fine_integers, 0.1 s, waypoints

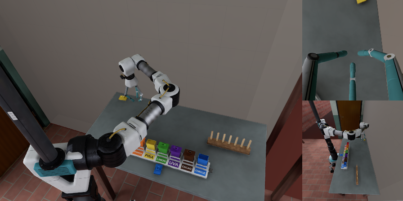R 620 -268 123, 5 -7 -100, 33 -94 8, 32, tips 0 -22 200, 19 11 199, -19 11 199. Base. Camera -440 -394 1131, 71 2 -70, -5 -99 -8
61990,-26832,12278,30168,5223,566,3171,0,-2232,19951,1916,1114,19932,-1910,1149,19949,0,0,0

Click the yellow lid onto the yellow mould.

69309,-21226,9278,29628,7259,1027,3180,0,-2238,19948,1928,1110,19926,-1923,1146,19943,16,9,3
